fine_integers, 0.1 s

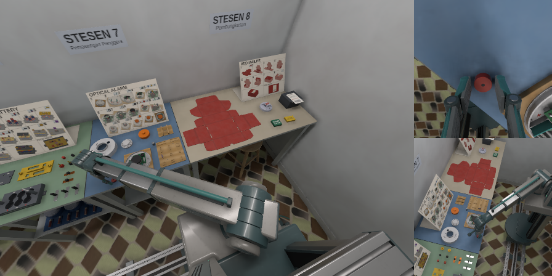R 493 533 24, 0 0 -100, 76 -65 0, 34. Base. Camera 23 144 830, 55 -21 -81, -35 -94 0
49320,53301,2351,-28487,-13186,41,3405,0,0,0

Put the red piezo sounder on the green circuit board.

49320,53301,2151,-28485,-13189,37,3402,0,-8,-2
